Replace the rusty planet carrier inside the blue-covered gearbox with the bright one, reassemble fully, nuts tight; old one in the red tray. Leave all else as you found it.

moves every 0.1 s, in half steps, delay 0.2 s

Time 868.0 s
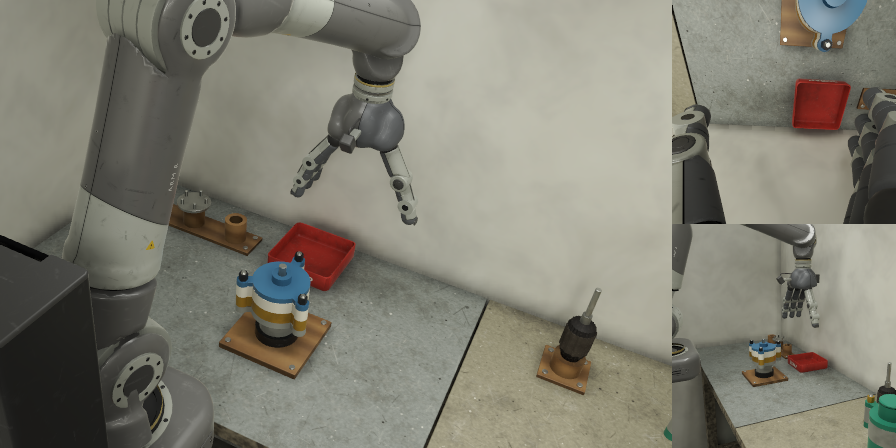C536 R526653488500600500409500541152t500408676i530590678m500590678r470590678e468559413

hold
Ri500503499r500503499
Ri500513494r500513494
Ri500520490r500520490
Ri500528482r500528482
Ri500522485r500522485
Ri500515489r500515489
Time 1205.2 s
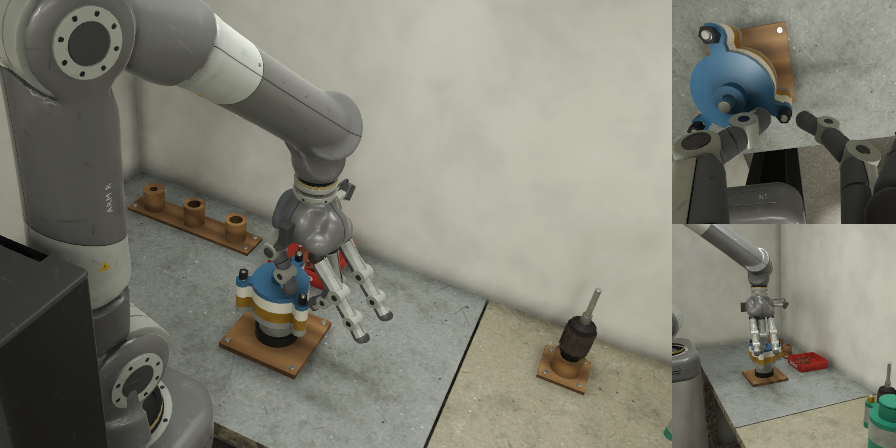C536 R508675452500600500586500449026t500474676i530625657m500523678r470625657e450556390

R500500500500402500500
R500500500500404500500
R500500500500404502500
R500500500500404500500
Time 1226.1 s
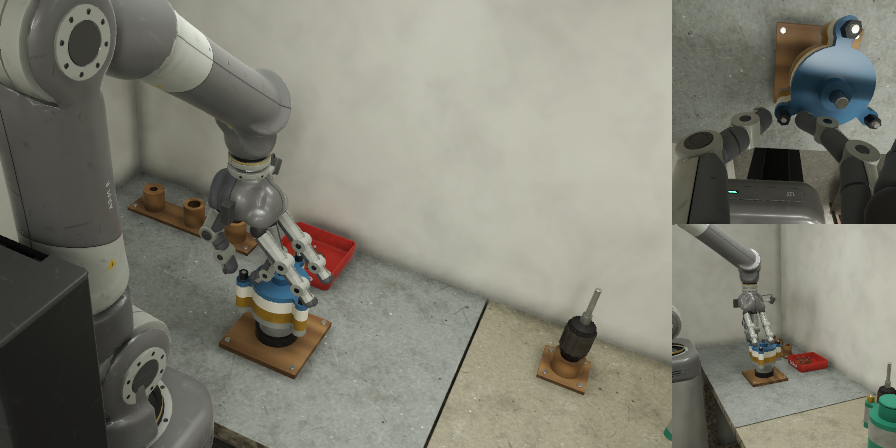C536 R485675463500600500595500469024t500475676i530625657m500522678r470625657e447556386

R500500498500404500500
R500498498500404500500
R500498500500404500500
R500500500500404500500
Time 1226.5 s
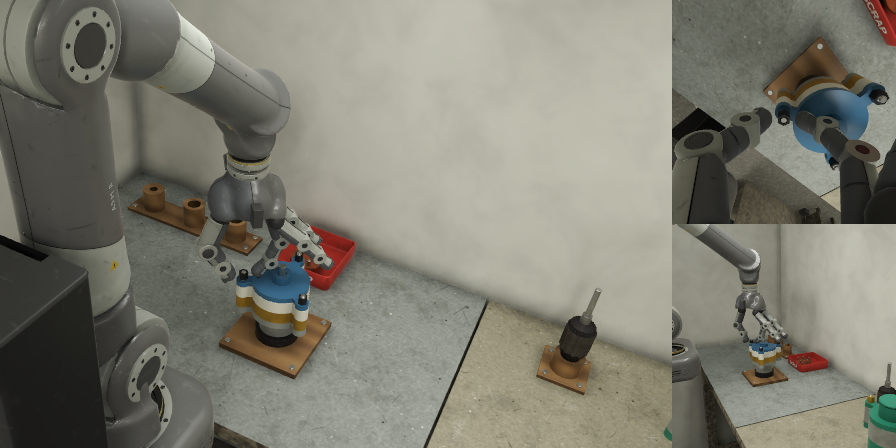C536 R485675462500600500591500542024t500475676i530625657m500522678r470625657e448556386

R500500500500404500500
R500500500500404500500
R500500500500404500500
R500500500500404500500
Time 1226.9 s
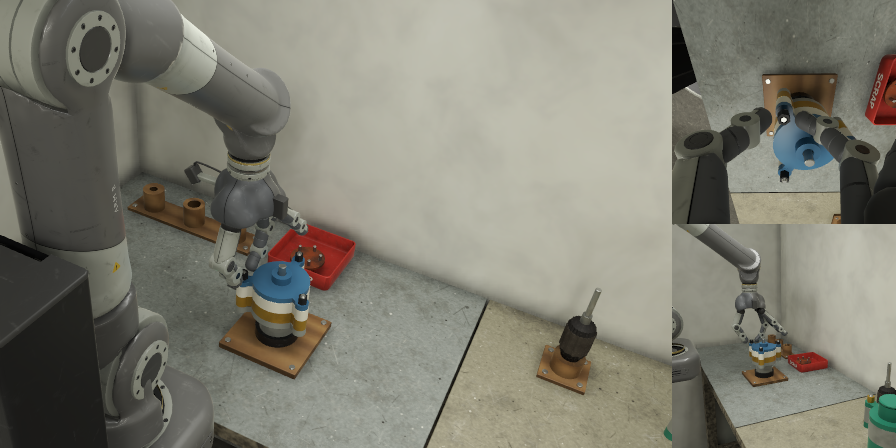C536 R485675462500600500538500592024t500475676i530625657m500522678r470625657e449556385

R500500500498404500500
R500500500498402500500
R502500500500402500500
R500500500500404500500
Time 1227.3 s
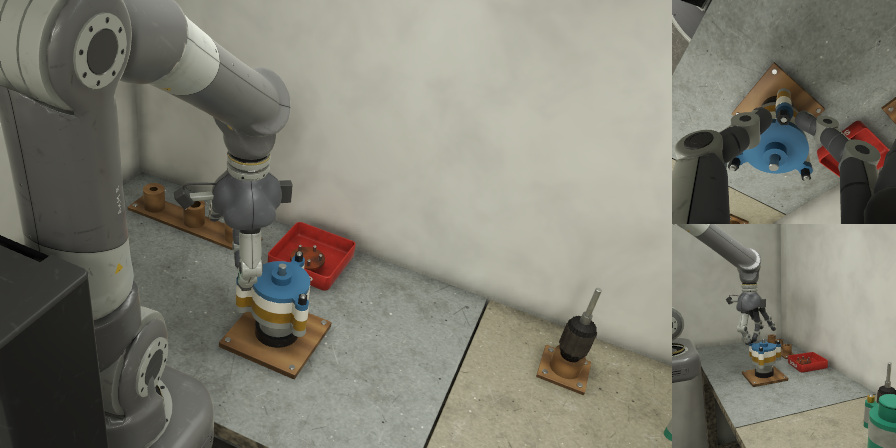C536 R485675462500600500466500594024t500475676i530625657m500522678r470625657e451556384

R500500500500404500500
R500500500500404500500
R500500500500404500500
R500500500500404500500
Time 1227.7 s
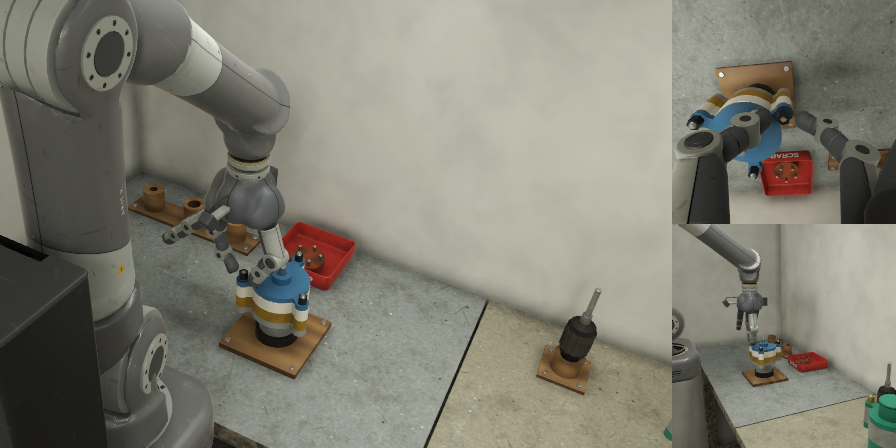C536 R485675463500600500411500546024t500475676i530625657m500522678r470625657e452556384

R500500500500412500500
R500500500500424500500e513500496
R500500500500454500500
hold
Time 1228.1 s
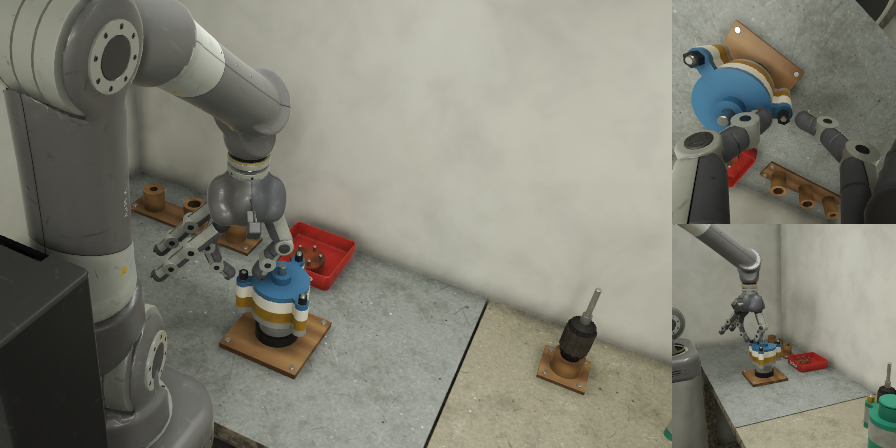C536 R485675462500600500402500478024t500475676i530625657m500522678r470625657e453556383

hold
R500500500500500500500t500508499i500501499m500492500r500501499
Rt500510499m500490500
Rt500510500
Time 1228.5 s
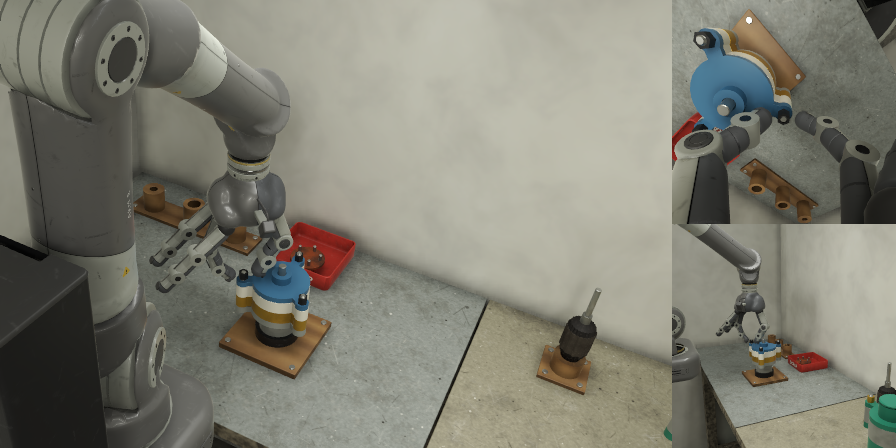C536 R485675462500600500406500465024t500475676i530625657m500522678r470625657e455556383

Rt500506500
Rt500505500m500494499
Rt500507499m500492498
R500500500t500510498m500489497
Rt500511497m500487496
Rt500512496m500485495
Rt500513494m500483493
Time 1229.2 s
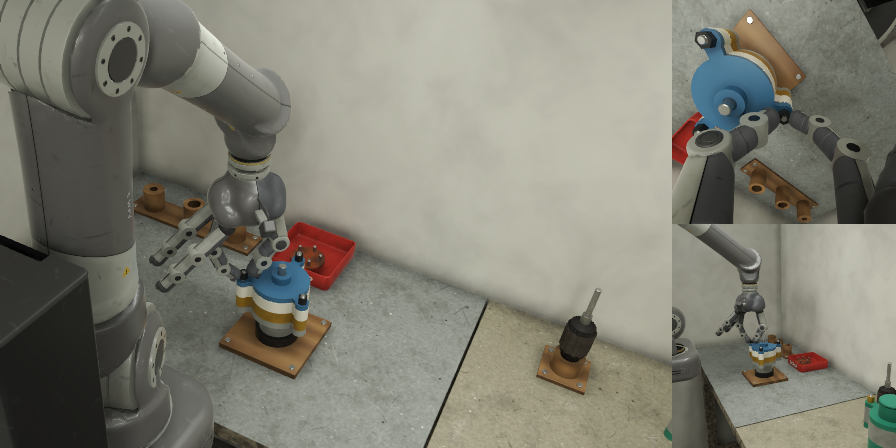C536 R485675463500600500406500465008t500484677i530626656m500515679r470626656e455556382

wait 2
R498500500500520500500
R498500498500542500500
R498500498500566500500
R498500500500584500500
R498500500500594500500
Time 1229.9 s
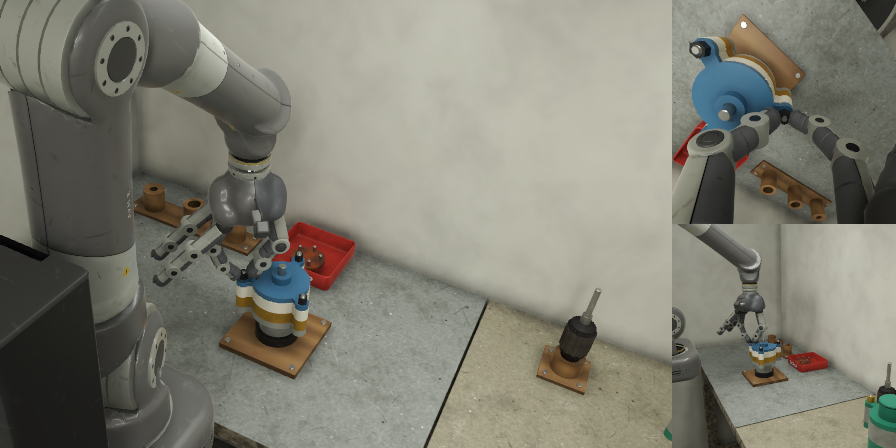C536 R485675463500600500402500480007t500484677i530626656m500515679r470626656e454556383

R498500500500598500500
R500500500500600500500
R500500500500602500500
R498500500500600500500
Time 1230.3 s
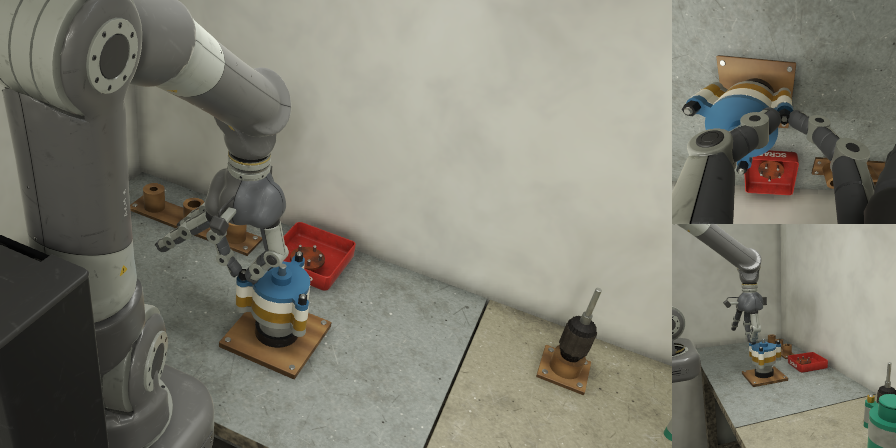C536 R485675462500600500411500546007t500484677i530626656m500515679r470626656e453556383

R498500500500600500500
R500500502500600500500
R500500502500598500500
R500500502500598500500
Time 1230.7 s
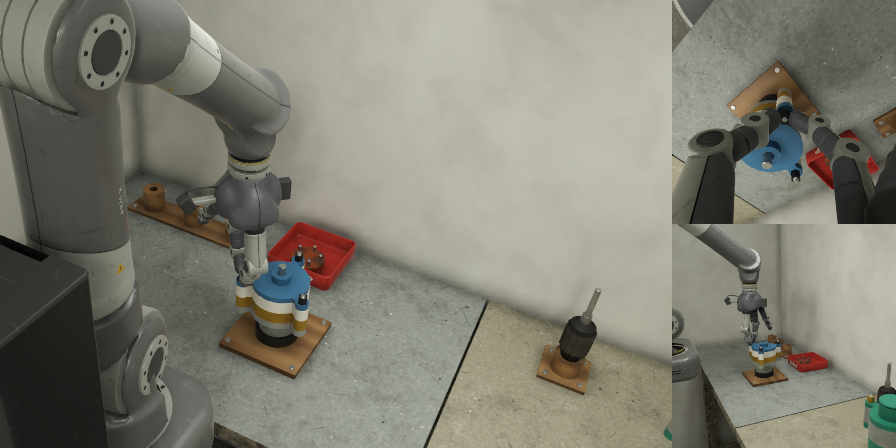C536 R485675462500600500469500595007t500484677i530626656m500515679r470626656e451556384

R500500502500598500500
R500498502500600500500
R500498502502600500500
R500500502502598500500
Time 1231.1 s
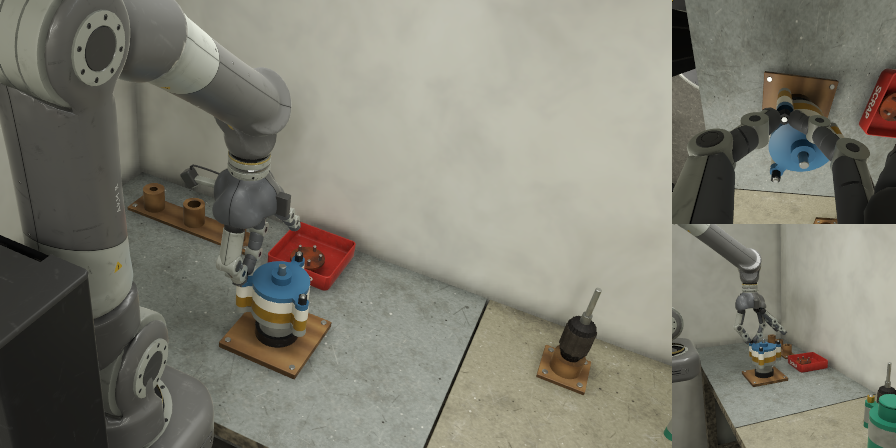C536 R485675462500600499543501590007t500484677i530626656m500515679r470626656e450556385

R502500500500598500500
R502500500500598500500
R502498502500600500500
R502498500500600500500
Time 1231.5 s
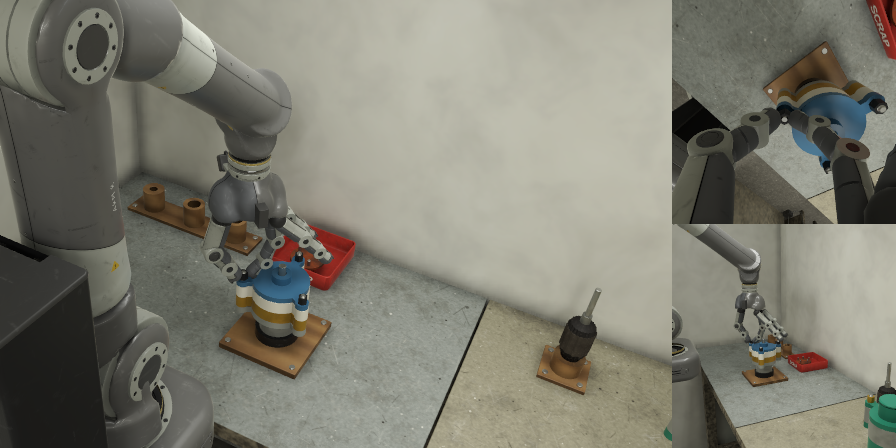C536 R485675462499600500594501535007t500484677i530626656m500515679r470626656e449556385

R502500500500598500500
R502498500500598500500
R502498500498600500500
R502500500498600500500
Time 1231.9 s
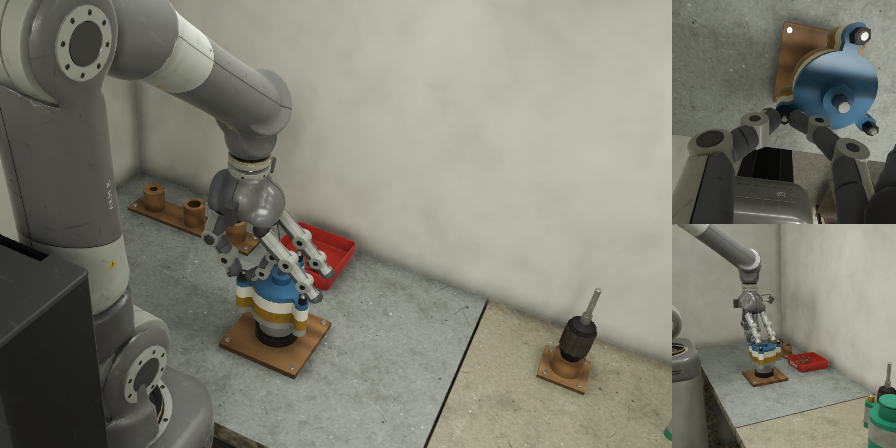C536 R485675462500600500592501461007t500484677i530626656m500515679r470626656e447556386

R502500500500600498500
R500498498500598498500
R500498498500598500500
R502500498500586500500
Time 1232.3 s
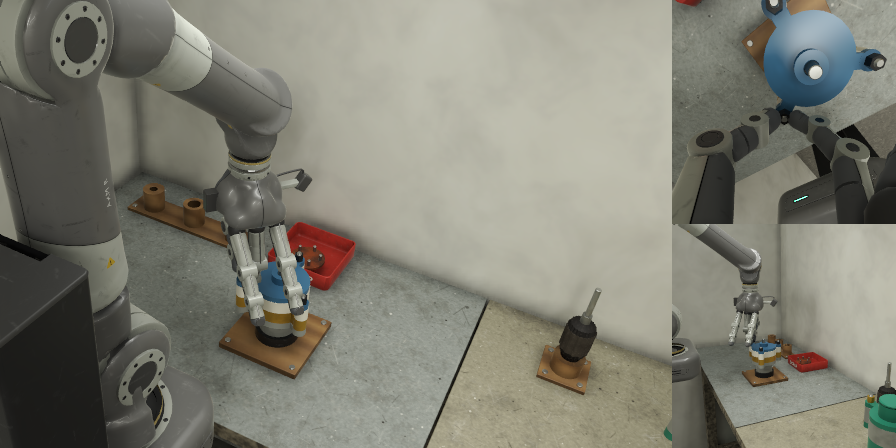C536 R485675463500600500539500408007t500484677i530626656m500515679r470626656e446556387

R500498498500568500500
R500498498500540500500
R500498498500514500500
hold
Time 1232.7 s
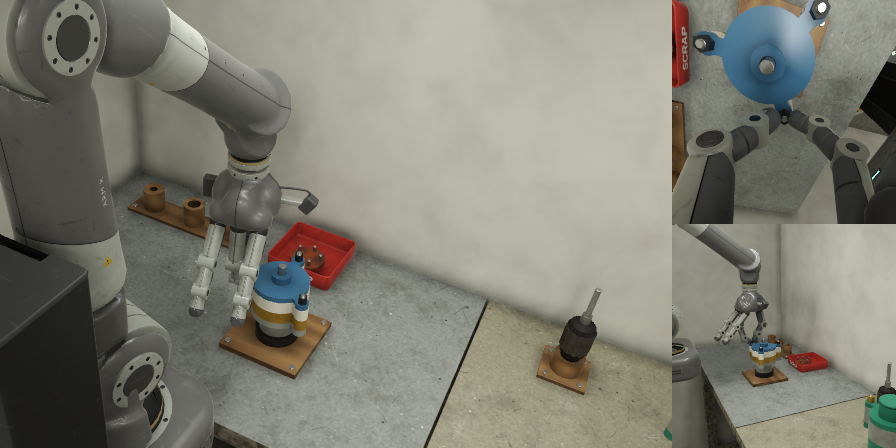C536 R485675463500600500471500404007t500484677i530626656m500515679r470626656e445556387

hold
Rt500501499m500498499
R500498498500492500500t500501500m500499500
R500498498500458500500t500499500m500501500
R500500500500422500500t500498500m500502500
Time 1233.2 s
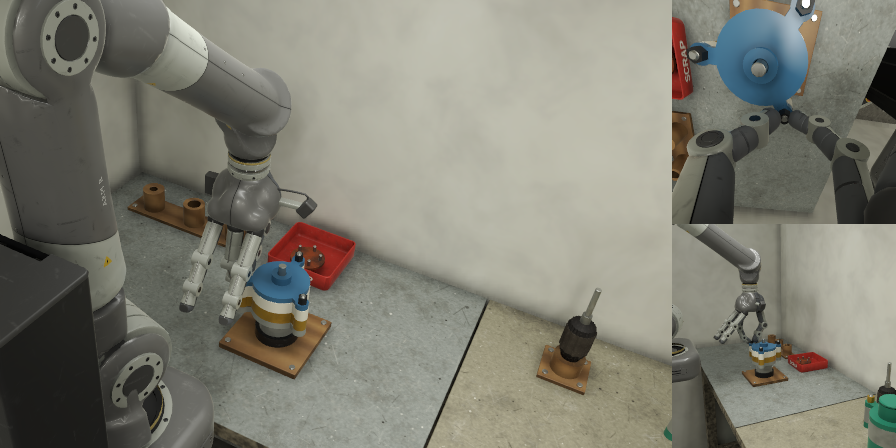C536 R485675463500600500469500405008t500484677i530626656m500515679r470626656e444556387

R500500500500406500500t500497499m500503499
R500500500500402500500t500495499m500506499
R500500500500402500500t500492499i500499501m500507499r500499501
R500500500500404500500t500494499m500505499
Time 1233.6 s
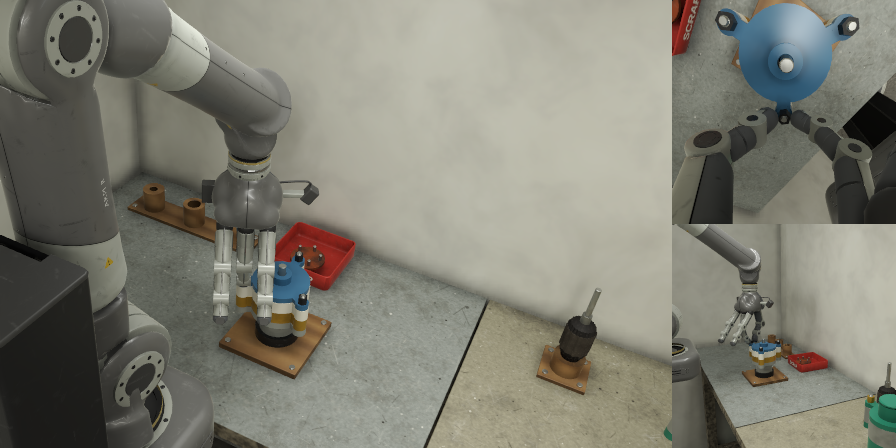C536 R485675462500600500518500402013t500481677i530626656m500518680r470626656e445556387

R500500500500404500500t500497500m500502500
R500500500500404500500
R500500500500404500500m500499500
R500500500500404500500
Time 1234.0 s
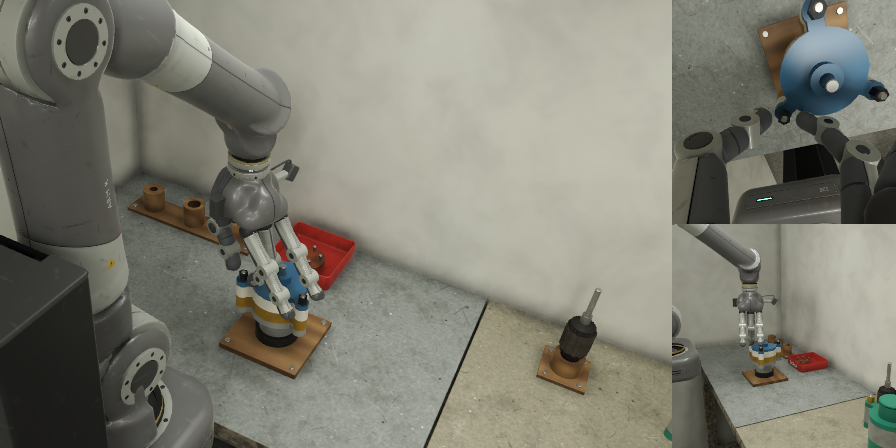C536 R485675463500600500580500440025t500475676i530625656m500523678r470625656e447556386

R500500500500404500500
R500500498500404500500
R500500498500402500500
R500500500500402500500
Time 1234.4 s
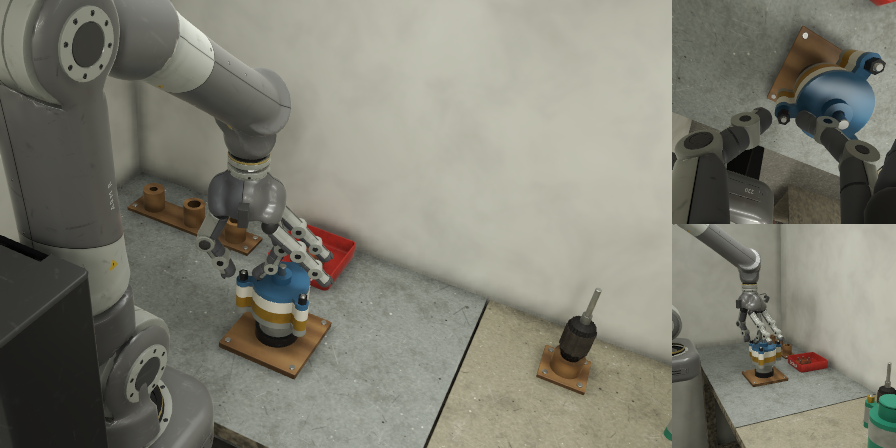C536 R485675463500600500598500519024t500475676i530625657m500523678r470625657e448556385

R500500500500404500500
R500500500500404500500
R500498500500404500500
R500498500500404500500
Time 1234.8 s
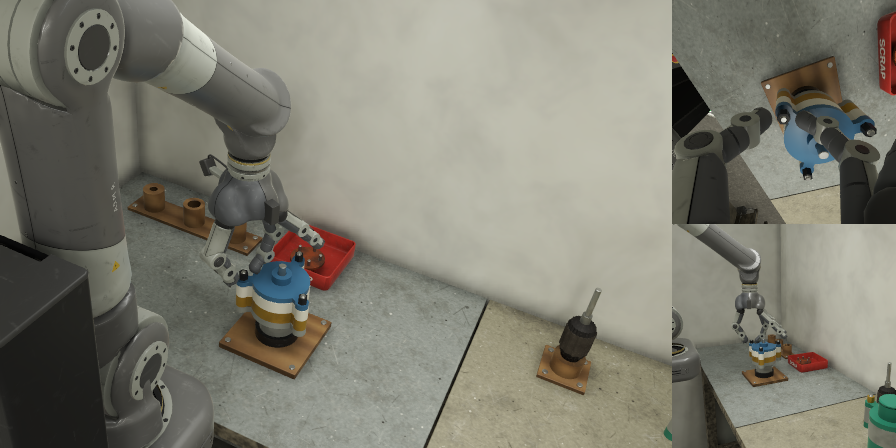C536 R485675462500600500566500575024t500475676i530625657m500523678r470625657e449556385

R500500500500404500500
R500500500500404500500
R500500500498404500500
R500500500498404500500
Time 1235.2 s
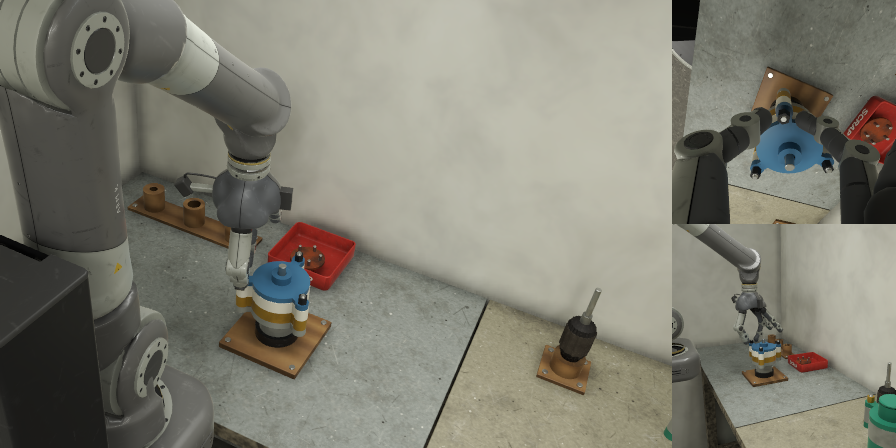C536 R485675462500600500498500600024t500475676i530625657m500523678r470625657e450556384

R500500500500404500500
R500500500500404500500
R502500500500404500500
R500500500500404500500
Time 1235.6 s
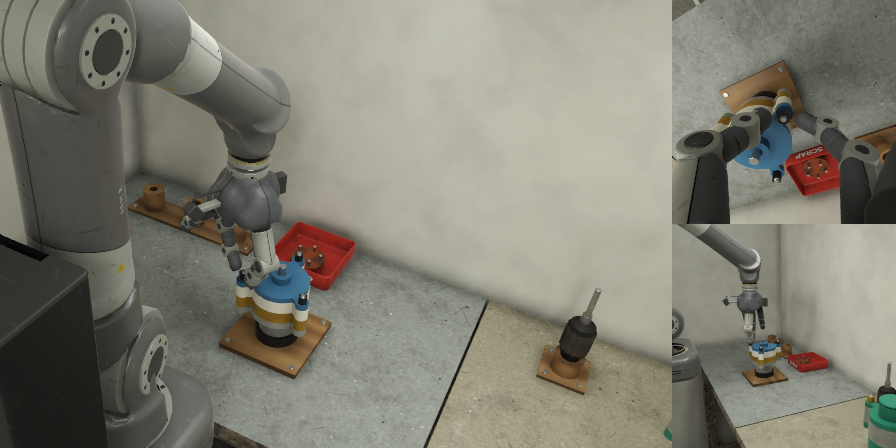C536 R485675462500600500431500572024t500475676i530625657m500523678r470625657e452556384

R500500500500402500500
R500500500500406500500
R500500500500440500500
R500500500500478500500
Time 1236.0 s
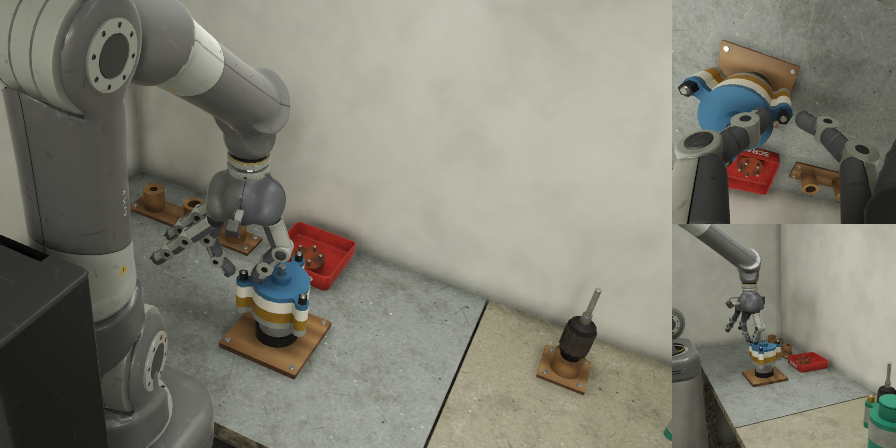C536 R485675462500600500400500506024t500475676i530625657m500523678r470625657e453556383

hold
hold
Rt500508500i500501499m500492500r500501499
Rt500510500m500490500
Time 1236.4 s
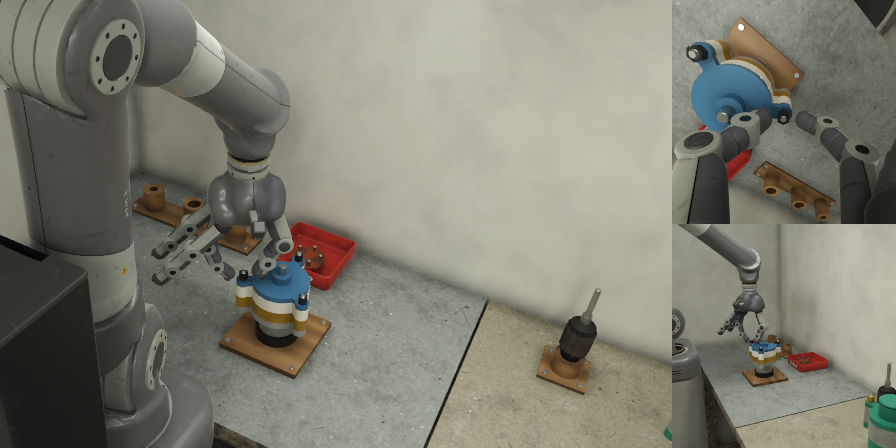C536 R485675462500600500402500478024t500475676i530625657m500523678r470625657e454556383

hold
hold
Rt500506499m500495499
R500500500t500508498m500493498
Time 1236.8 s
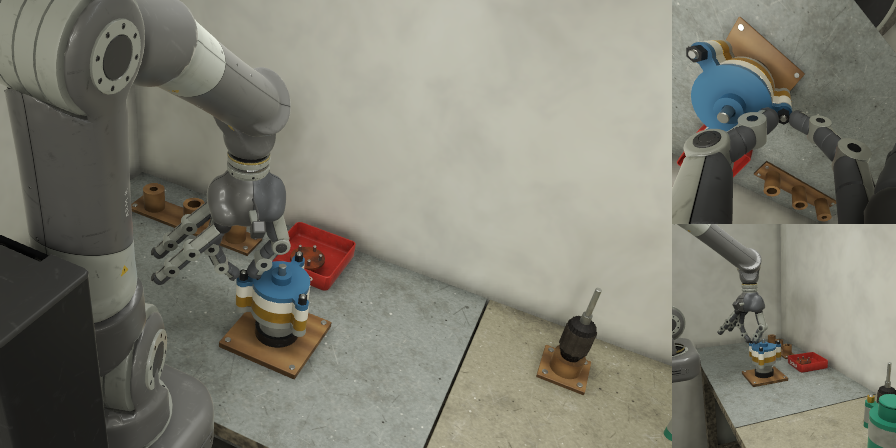C536 R485675462500600500402500479008t500483677i530626656m500515679r470626656e454556383

Rt500511497m500491497
Rt500512496m500488496
Rt500513494m500486494
Rt500514494m500484493
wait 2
R498500500500520500500
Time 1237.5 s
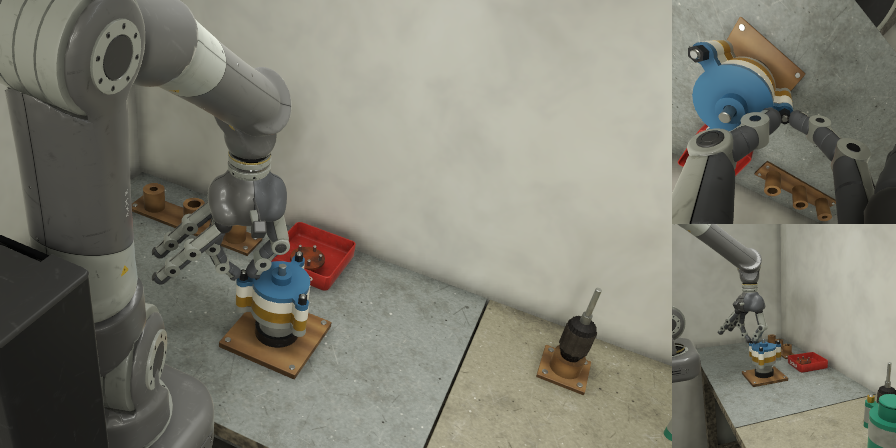C536 R485675463500600500402500479007t500485676i530626656m500515679r470626656e454556383

R498500500500546500500
R498500500500570500500
R498500500500588500500
R498500500500596500500
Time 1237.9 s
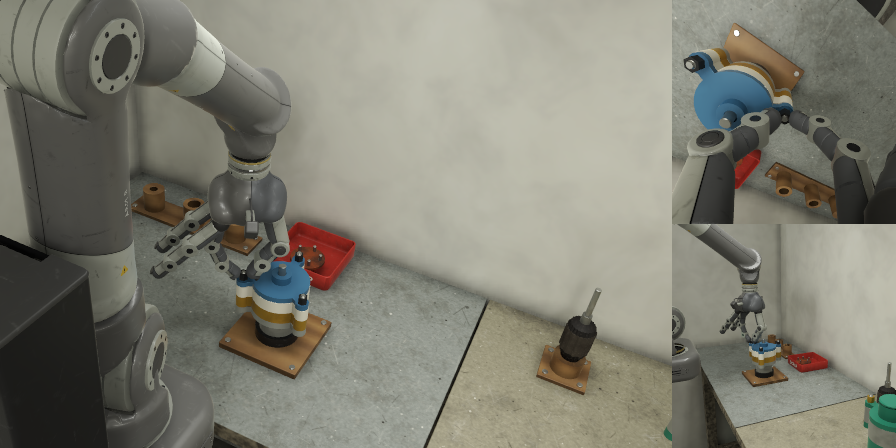C536 R485675462500600500400500495007t500485676i530626656m500515679r470626656e453556383

R498500500500598500500
R500500502500598500500
R500500502500598500500
R500500502502596500500
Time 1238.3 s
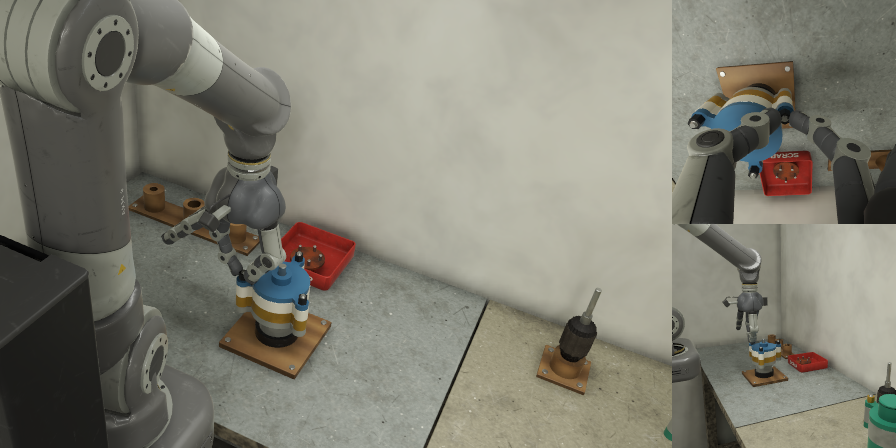C536 R485675462500600500420500561007t500485676i530626656m500515679r470626656e452556384

R500500502502596500500
R500500502500596500500
R500500502500596500500
R500500502500596500500
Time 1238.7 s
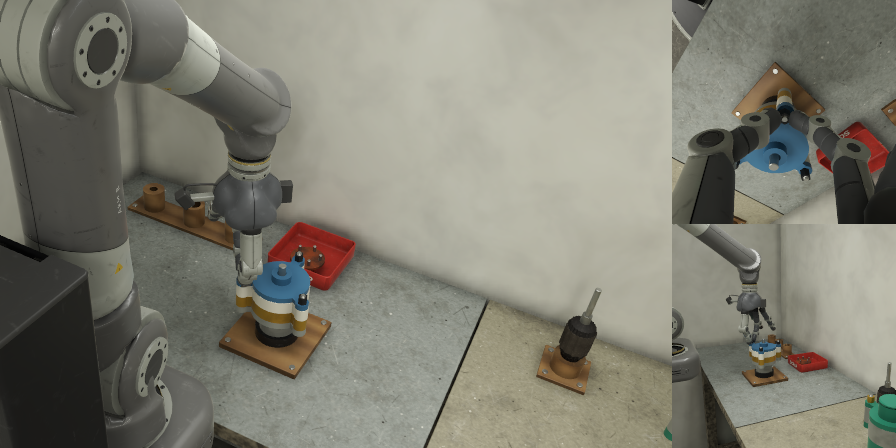C536 R485675462500600500482500598007t500485676i530626656m500515679r470626656e451556384

R500500502500596500500
R502500502500596500500
R502500502502596500500
R502500502500596498500
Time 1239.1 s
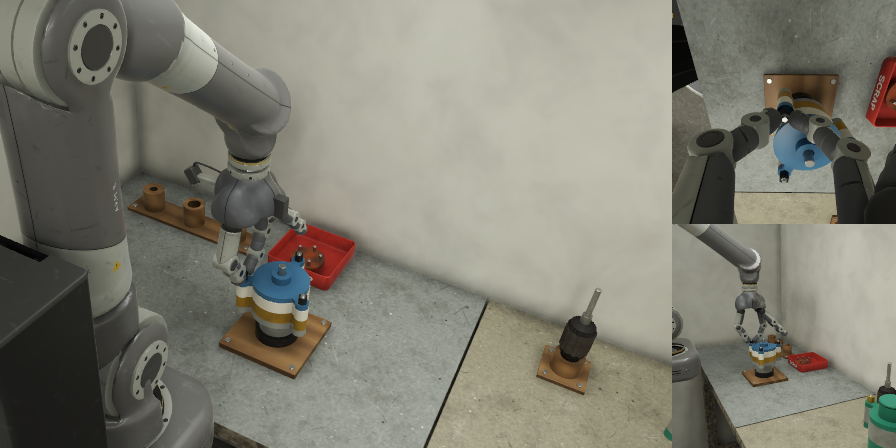C536 R485675462500600499553501585007t500485676i530626656m500515679r470626656e449556385

R502498500500596498500
R502500500500596500500
R502500500500596500500
R502500500500596500500
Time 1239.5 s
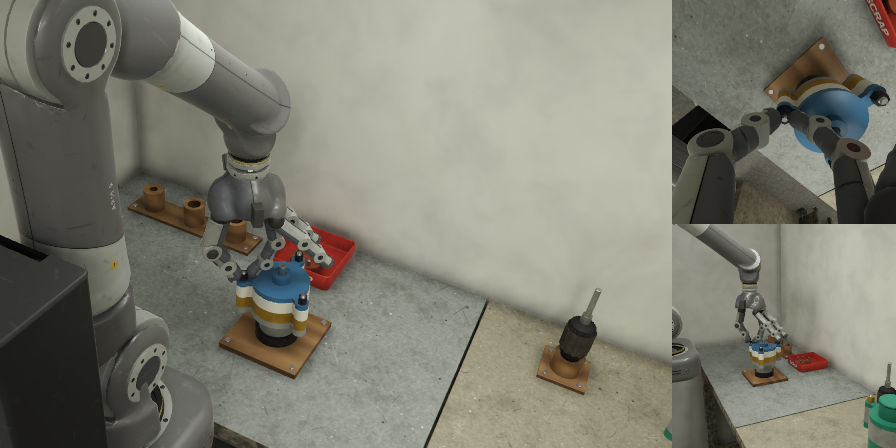C536 R484675462500600500596500526007t500485676i530626656m500515679r470626656e448556386

R502498500500596500500
R502498500500596500500
R502500500500596498500
R502500498500596498500
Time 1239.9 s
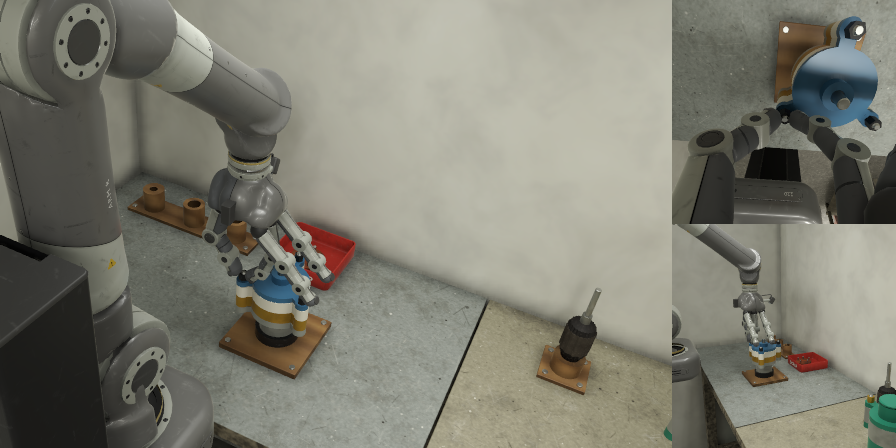C536 R485675462499600500589500454007t500485676i530626656m500515679r470626656e447556386

R502500498500596500500
R500500498500596500500
R500500498500594500500
R500500498500582500500
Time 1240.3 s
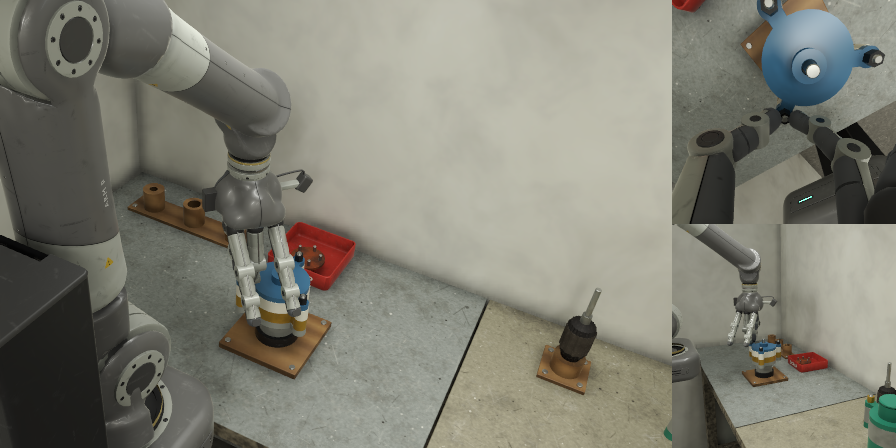C536 R485675463500600500526500403007t500485676i530626656m500515679r470626656e445556387

R500500498498564500500
R500498498498536500500
R500500498500512500500
hold
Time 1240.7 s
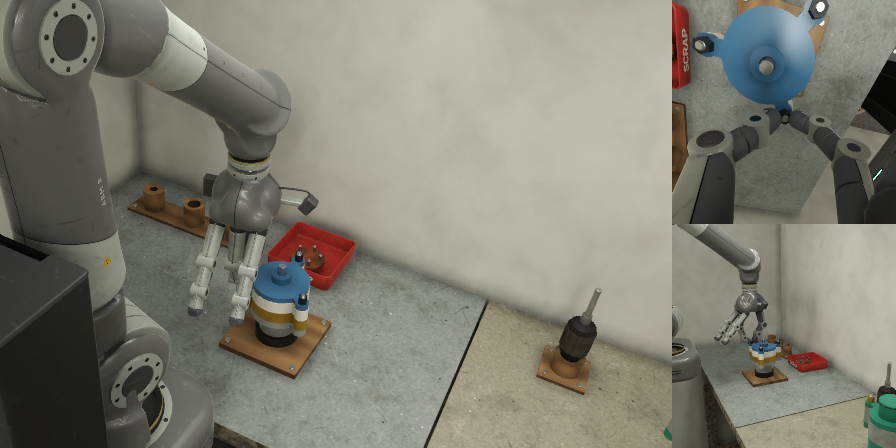C536 R485675463500600500474500403007t500485676i530626656m500515679r470626656e444556388

hold
Rt500500499m500498499
R500498498500492500500t500500499m500499500
R500498498500462500500t500499500m500501500
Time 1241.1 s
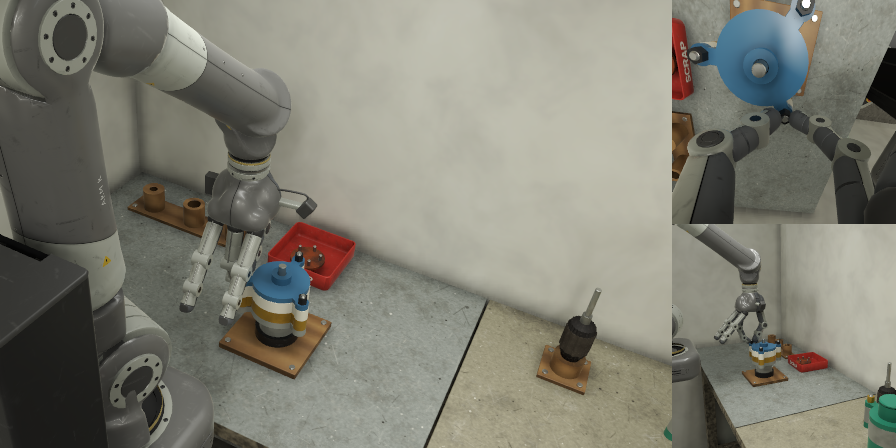C536 R485675463500600500468500405007t500485676i530626656m500515679r470626656e444556388

R500500500500428500500t500499500m500502500
R500500500500410500500t500498500m500503500
R500500500500404500500t500496500m500504500
R498500500500402500500t500491499i500499501m500507499r500499501
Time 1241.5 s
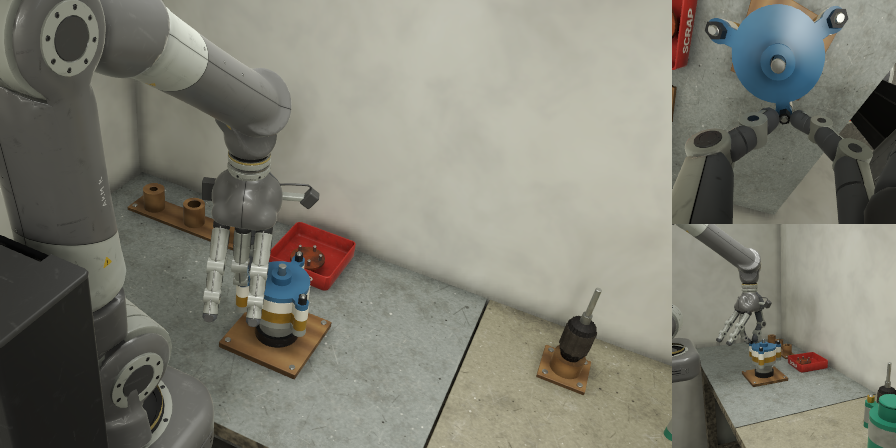C536 R485675463500600500505500400012t500482677i530626656m500518679r470626656e445556387

R500500500500402500500t500491499m500504499
R500500500500404500500t500495499
R500500500500404500500t500499500
R500500500500402500500
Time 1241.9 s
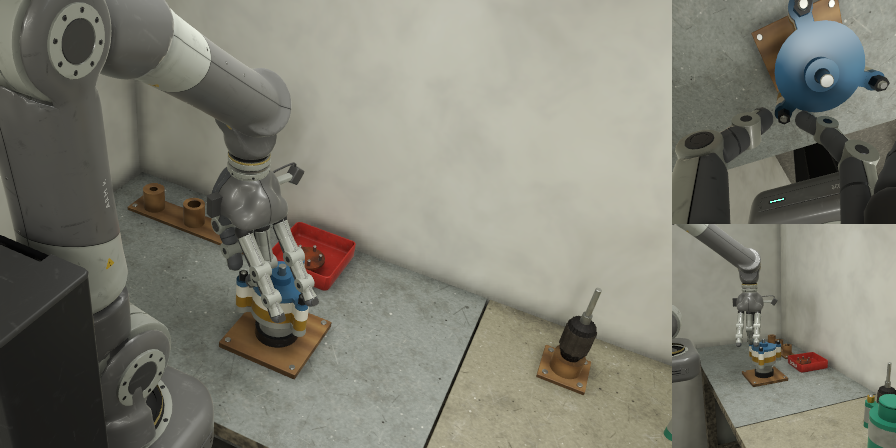C536 R485675462500600500572500431025t500475676i530625656m500523678r470625656e446556386

R500500500500404500500
R500500500500404500500t500501500
R500500500500404500500
R500500500500404500500
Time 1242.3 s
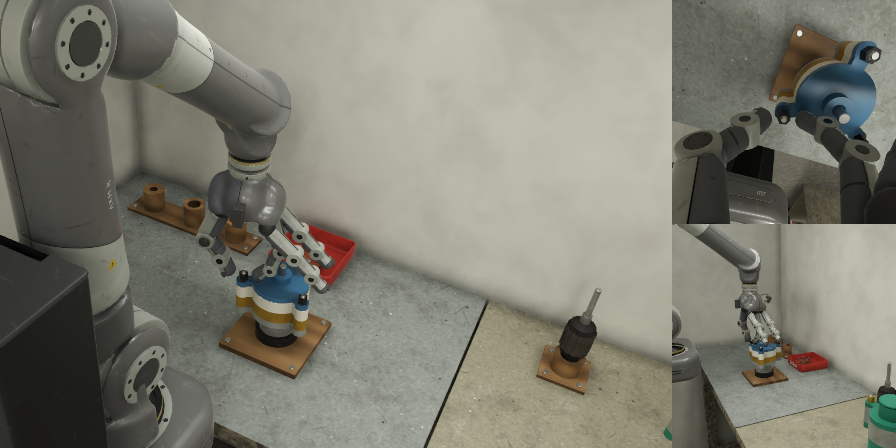C536 R485675463500600500600500498025t500475676i530625657m500523678r470625657e447556386

R500500500500404500500
R500500500500404500500
R502500500500404500500
R500500500500404500500
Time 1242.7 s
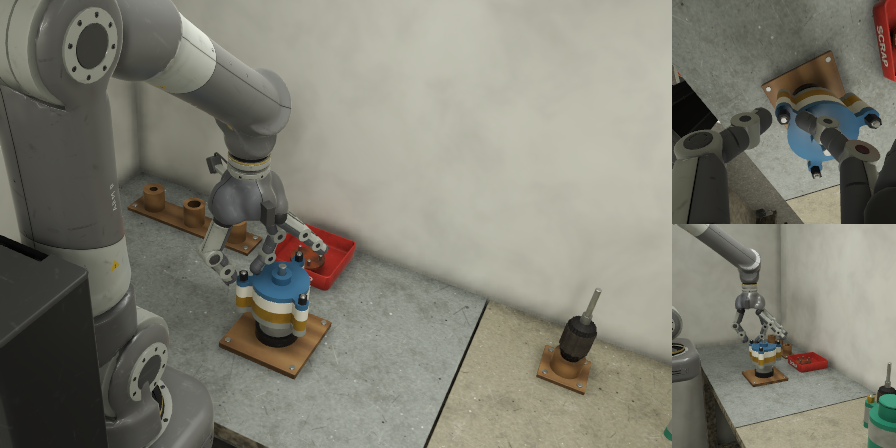C536 R485675463500600500575500566024t500475676i530625657m500523678r470625657e449556385

R500498498500404500500
R500498498500404500500
R500500500500402500500
R500500502500402500500
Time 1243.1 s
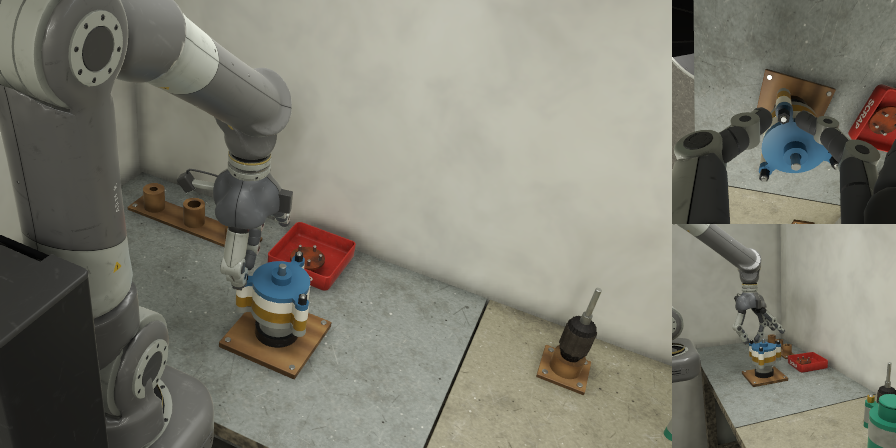C536 R485675462500600500511500599024t500475676i530625657m500523678r470625657e450556385

R500500500500404500500
R500500500500414500500
R500500500500448500500
R502500500500482500500
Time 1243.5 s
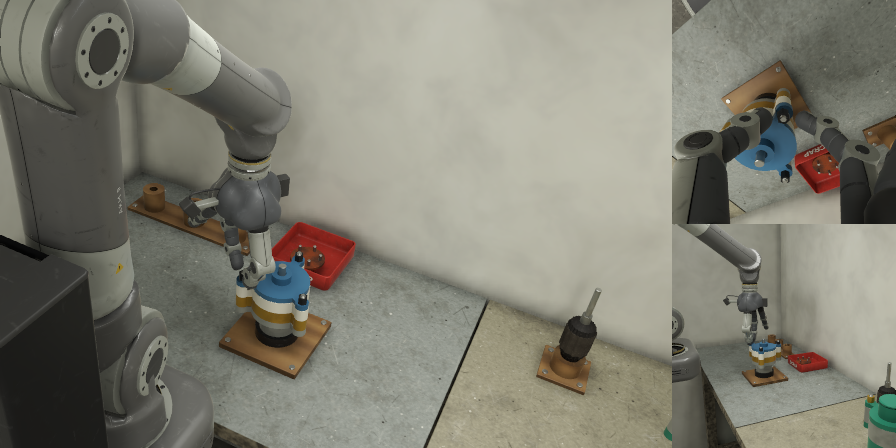C536 R485675462500600500441500581024t500475676i530625657m500523678r470625657e451556384

hold
R500500500
Rt500510500i500501499m500490500r500501499
hold
hold
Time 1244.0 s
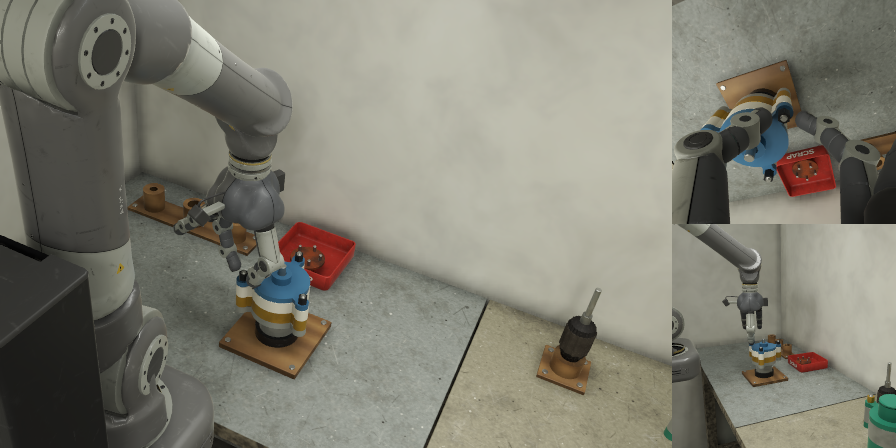C536 R485675463500600500429500571024t500475676i530625657m500523678r470625657e452556384

hold
Rt500505500m500495499
Rt500507499m500492498
Rt500509498m500490497
Rt500511496m500488495
Rt500512495m500486494
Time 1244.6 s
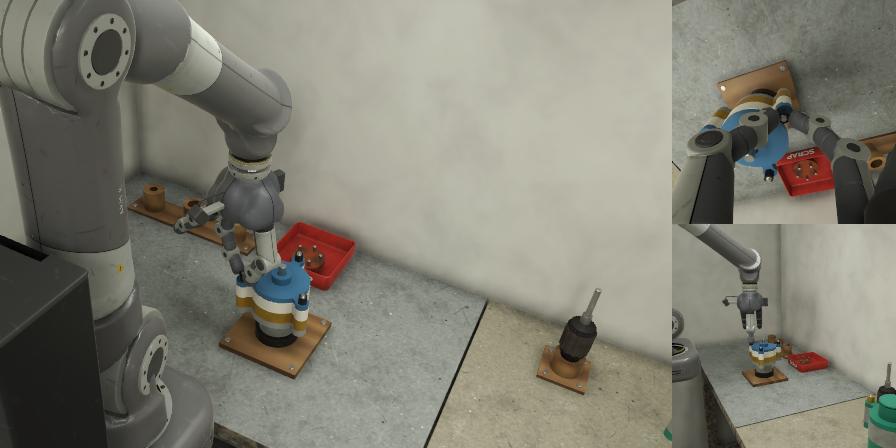C536 R485675462500600500429500571008t500484677i530626656m500515679r470626656e452556384

Rt500512494m500484493
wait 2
R500500500500520500500
R500500500500542500500
R498502500500564500500
R500502500500582500500
R500500502500592500500
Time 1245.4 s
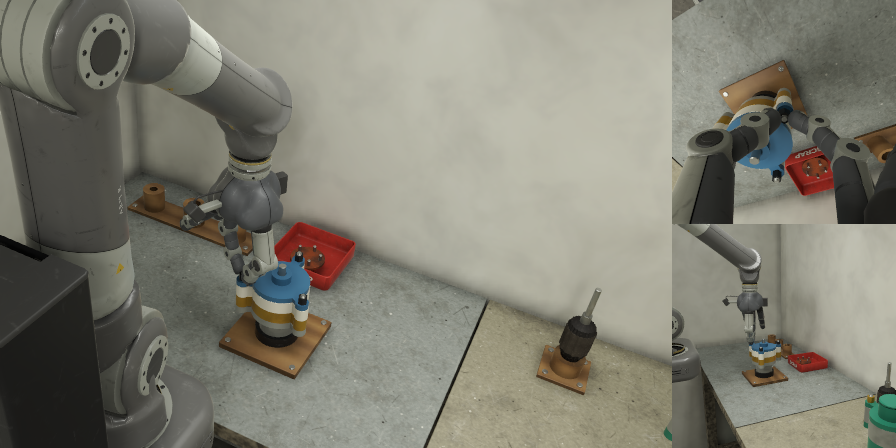C536 R485675462500600500441500581006t500485676i530626656m500515679r470626656e451556384

R500500502500596500500
R500500500500598500500
R500500500500598500500
R500500502500598500500
